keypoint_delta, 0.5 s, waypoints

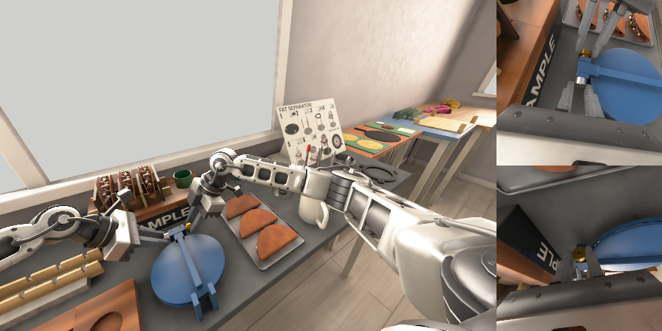R -158 399 363, -47 87 -16, 56 15 -82, 24. L -231 407 316, 58 71 40, 56 1 -83, 21. Base. Head -32 30. Camera 444, 0 50 87, 100 0 0

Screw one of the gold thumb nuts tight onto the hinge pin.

R496501505514505483503498498 L501500497503504498485496522 B500500500 E500500
